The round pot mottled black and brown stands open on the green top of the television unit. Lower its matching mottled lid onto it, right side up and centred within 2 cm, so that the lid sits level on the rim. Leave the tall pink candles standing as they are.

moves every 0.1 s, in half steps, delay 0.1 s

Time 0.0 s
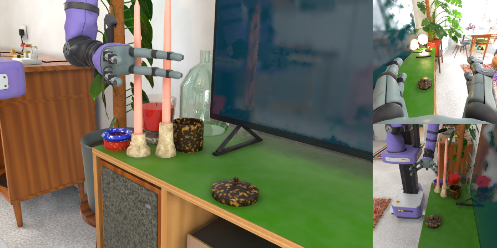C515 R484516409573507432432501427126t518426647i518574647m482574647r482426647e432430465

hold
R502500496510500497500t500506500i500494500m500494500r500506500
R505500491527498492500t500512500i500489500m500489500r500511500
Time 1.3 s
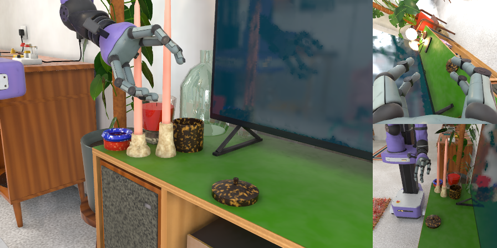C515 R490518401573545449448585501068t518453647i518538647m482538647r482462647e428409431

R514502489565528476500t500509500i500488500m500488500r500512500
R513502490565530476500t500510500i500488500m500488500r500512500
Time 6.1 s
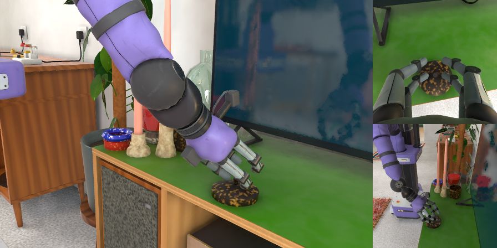C515 R527561394557570543561500421029t518477647i518522647m482522647r482478647e440452374

hold
hold
Rt500506500i500495500m500495500r500505500
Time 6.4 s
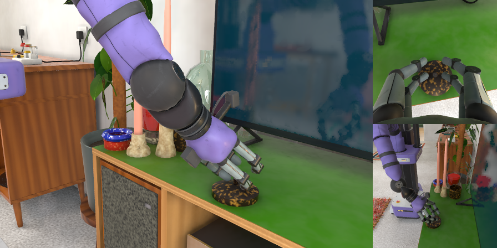C515 R527561394557570543561500421029t518477647i518522647m482522647r482478647e440453374

hold
Rt500506500i500495500m500495500r500505500
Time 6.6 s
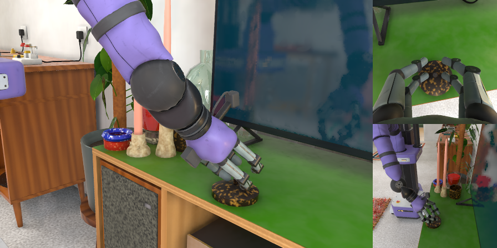C515 R527561394557570543561500421022t518482647i518520647m482520647r482481647e440453374

Rt500506500i500494500m500494500r500506500
Rt500506500i500494500m500494500r500506500
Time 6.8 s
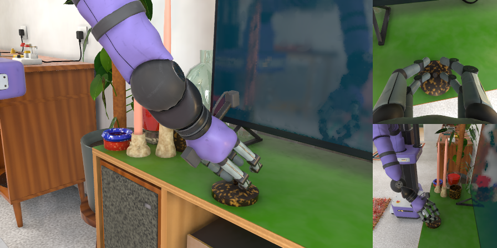C515 R527561394557570543561500421017t518484647i518517647m482518647r482483647e440452374

Rt500506500i500494500m500494500r500506500
Rt500506500i500494500m500493500r500506500
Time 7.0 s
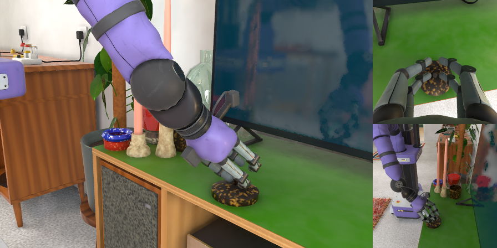C515 R527561394557570543561500421007t518489647i518513647m482515647r482486647e440452374

Rt500506499i500494499m500493499r500507499
Rt500506500i500494500m500492499r500507499
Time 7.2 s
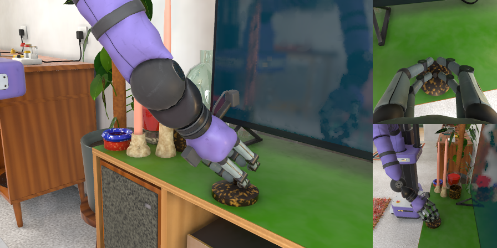C515 R528561394557570543561500421000t518493647i518509647m482513648r482488648e440452374

Rt500504500i500494500m500492499r500507499
R500498500m500492499r500502499
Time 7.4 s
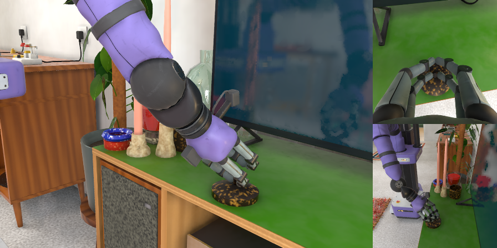C515 R528560394557570543561500421000t518494648i518508648m482511648r482489648e440452374

R498492501t500503498i500496498m500494497r500506497
R500482503t500504497i500495496m500493496r500508496
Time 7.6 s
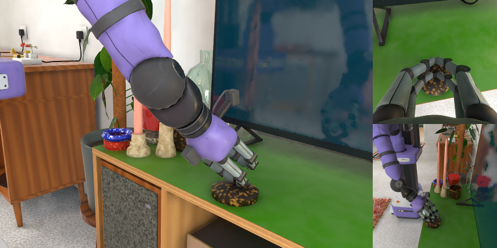C515 R527560394557570543561500421000t518494647i518507647m482510648r482488647e440451374

R500472503500498500500i500495497
R498470507500496500500r500508497
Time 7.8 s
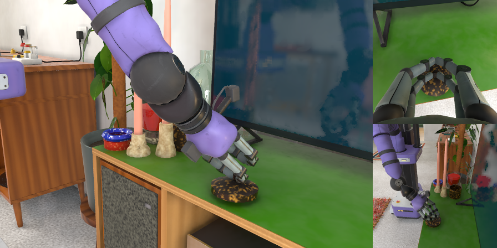C515 R527557394556570544561500421000t518495646i518507646m482510647r482489647e440449375

R497472510500494500500
R498480507
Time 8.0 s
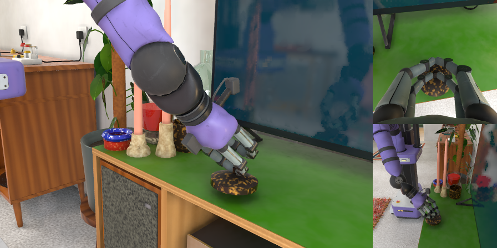C515 R527554396555570545563500423000t518495646i518507647m482510647r482489647e439447376

R498492504
Re497502492
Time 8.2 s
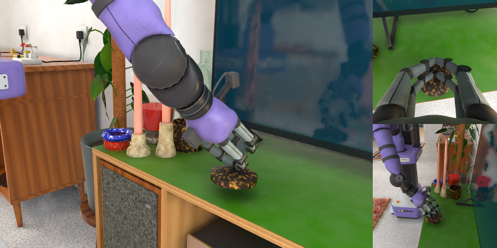C515 R527553396555570545563500423000t518495646i518507647m482510647r482489647e439446376

Rt500503499i500496498
hold
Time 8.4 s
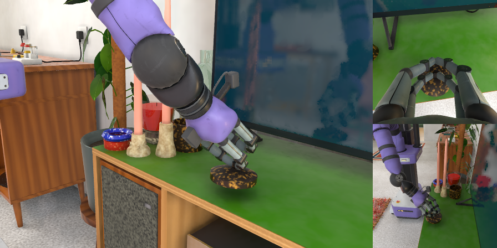C515 R527553396555570545563500423000t518495646i518507647m482510647r482489647e439446375

hold
R496494514500492500500
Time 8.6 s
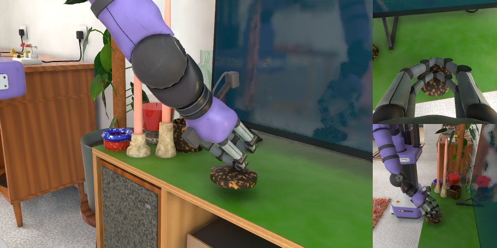C515 R527553396555570545563500423000t518495646i518507646m482511647r482489647e439446375

R492486529500482500500
R491480543500476500500
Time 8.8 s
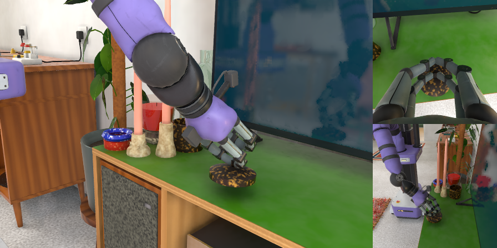C515 R526552399552570549568500427000t518495646i518508646m482511647r482489647e439445377

R488476550500472500500
R485472555500468500500
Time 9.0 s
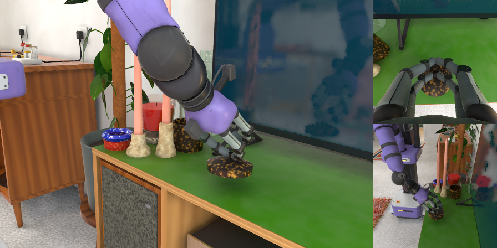C515 R524549406545570555577500437000t518495646i518508646m482511647r482489647e441443380

R485468558500464500500
R486466560500464500500
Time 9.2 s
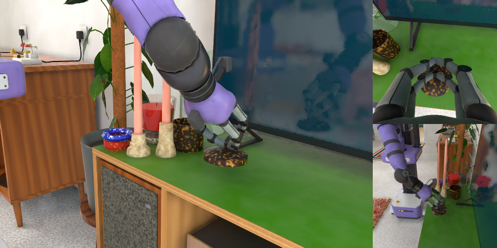C515 R523546411540570559583500445000t518495646i518508646m482511647r482489647e442442383

R486468560501464502500t500502498
R486468560501466502500
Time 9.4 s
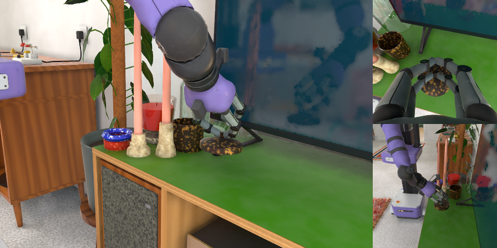C515 R521542418531570565590500457000t518495646i518508646m482511647r482489647e443441387

R486468560500466500500i500496498e509494528
R487470561500466500500e510500525
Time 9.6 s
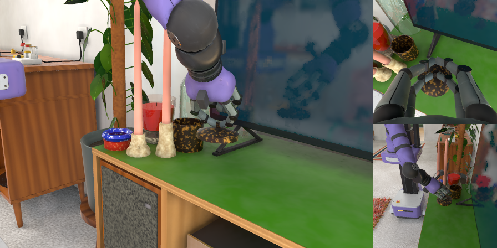C515 R519539424522570568595500469000t518494646i518507646m482511647r482489647e444440391

R488474563500464500500t500503499
R491478566500464500500
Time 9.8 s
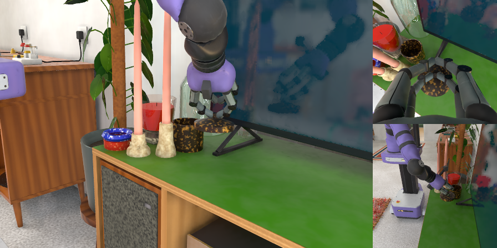C515 R517536431513570570598500482000t518494646i518507646m482511647r482489647e445440394

R491482566500466500500
R488490566501466502500e522518554
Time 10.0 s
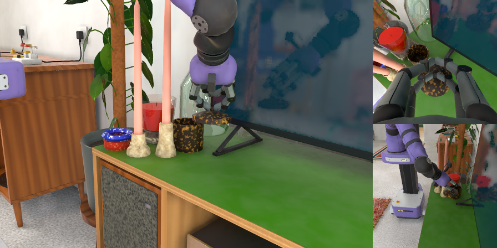C515 R516534440501570571600500498000t518494646i518507646m482511647r482489647e447441399

R487494564501466502500i500497499e520522555
R484500561502466499500t500502499e517524550
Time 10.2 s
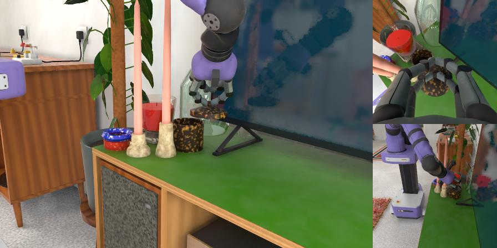C515 R514534447492570571599500511000t518494646i518507646m482511647r482489647e449443405

R481504550502468499500e514524547
R478508543500472500500
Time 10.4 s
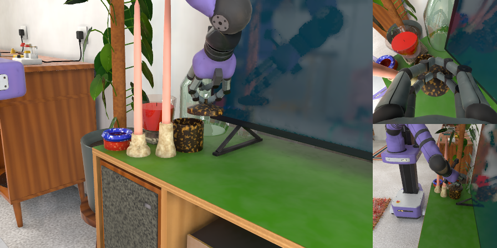C515 R511534453483570570597500523000t518494646i518507646m482511647r482489647e451446410

R476510537500474500500
R475510527500476500500
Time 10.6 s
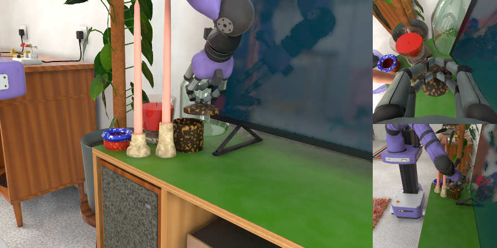C515 R509535456479570568595500530000t518494646i518507646m482511647r482489647e452448413

R476512521500480500500
R477512516500484500500e504508525
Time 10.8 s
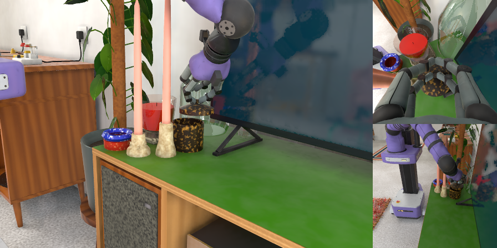C515 R506537458472570566592500539000t518494646i518507646m482511647r482489647e452449416

R479510512500486500500e504506525
R483508511500488500500e504506518
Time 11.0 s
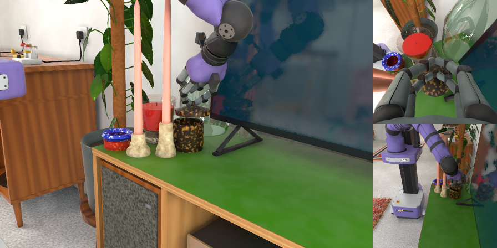C515 R504538459470570565590500543000t518494646i518507646m482511647r482489647e453450418

R487506506500490500500
hold
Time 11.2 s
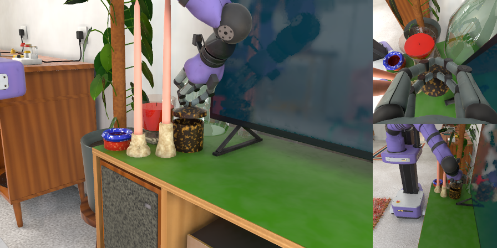C515 R502539460467570564589500546000t518494646i518507646m482511647r482489647e453450420

R498500501
hold
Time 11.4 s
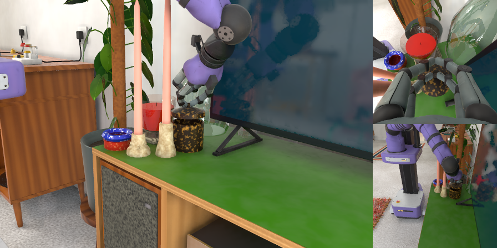C515 R502539460467570563588500547000t518494646i518507646m482511647r482489647e453450420

R498500501t500503499
hold
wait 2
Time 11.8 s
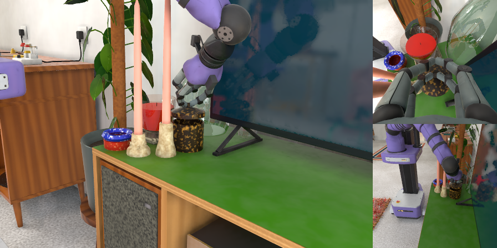C515 R502539460467570563588500547000t518495646i518508646m482511647r482489647e453450420

R500504500
R500510500
R500514500
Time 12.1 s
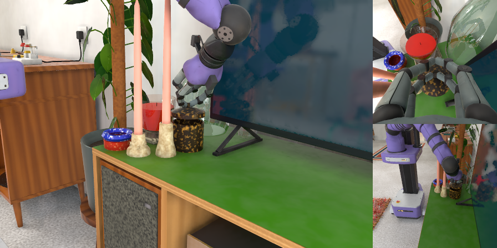C515 R502540460467570563588500547000t518495646i518508646m482511647r482489647e453451420

R500514500
R500512500
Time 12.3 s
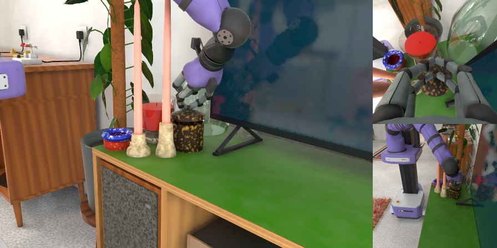C515 R502542460467570563588500547000t518495646i518508646m482511647r482489647e453452420

R500508500t500502499
R500506500
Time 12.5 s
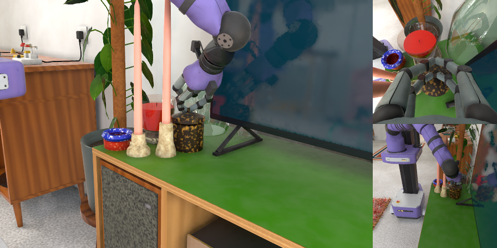C515 R502543460467570563588500547000t518495646i518508646m482511647r482489647e454453420

R500504500
hold
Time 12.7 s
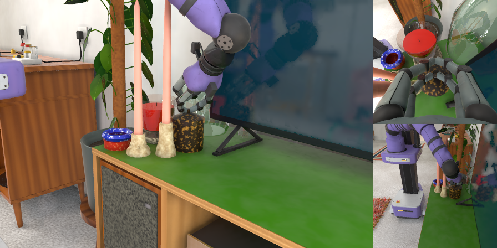C515 R502543460467570563588500547000t518494646i518507646m482510647r482489647e454454420

hold
Rt500501499i500498499m500495498r500506498
Rt500495500i500504500m500500499r500500499
Rt500488500i500510500m500506499r500495499
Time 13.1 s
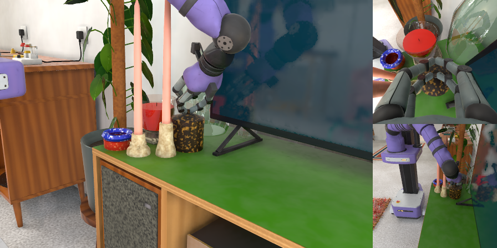C515 R502543460467570563588500547000t518493646i518508646m482511647r482489647e454454420

R500502500t500487501i500512501m500508500r500493500
Rm500508500r500492500
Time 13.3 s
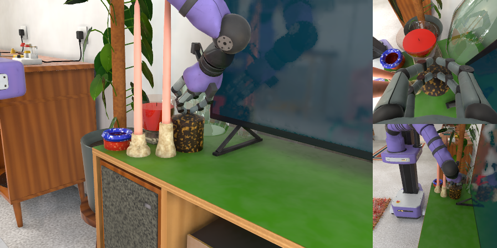C515 R502543460467570563589500547014t518485646i518515646m482514646r482486646e454454420

Rm500505500r500493500
Rt500499500i500501500m500502500r500496500
